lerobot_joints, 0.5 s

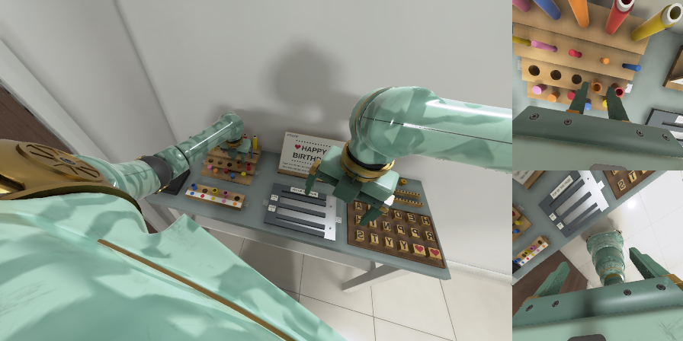R joints 100 9 -97 106 126 -99 126, 348 26 1130, 0 0 -100, 0 -100 0, 110. L joints 27 36 -20 71 64 -94 -126, 490 426 874, 16 6 -99, 35 -94 0, 33. Torso joints 458. Base. Camera 93 45 1489, 50 36 -79, 59 -81 0
{"right_j1.pos": 100.0, "right_j2.pos": 9.0, "right_j3.pos": -97.3, "right_j4.pos": 105.6, "right_j5.pos": 125.6, "right_j6.pos": -98.7, "right_j7.pos": 126.0, "right_grip.pos": 100, "left_j1.pos": 27.2, "left_j2.pos": 35.5, "left_j3.pos": -20.0, "left_j4.pos": 71.0, "left_j5.pos": 63.7, "left_j6.pos": -94.3, "left_j7.pos": -126.2, "left_grip.pos": 30, "t1.pos": 458.1, "forward.pos": 0.0, "left.pos": 0.0, "turn_left.pos": 0.0}

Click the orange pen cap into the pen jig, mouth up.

{"right_j1.pos": 99.9, "right_j2.pos": 9.0, "right_j3.pos": -97.3, "right_j4.pos": 105.6, "right_j5.pos": 125.6, "right_j6.pos": -98.7, "right_j7.pos": 126.0, "right_grip.pos": 100, "left_j1.pos": 27.1, "left_j2.pos": 34.9, "left_j3.pos": -20.5, "left_j4.pos": 68.7, "left_j5.pos": 62.1, "left_j6.pos": -91.2, "left_j7.pos": -128.1, "left_grip.pos": 30, "t1.pos": 458.1, "forward.pos": 0.1, "left.pos": 0.0, "turn_left.pos": 0.0}
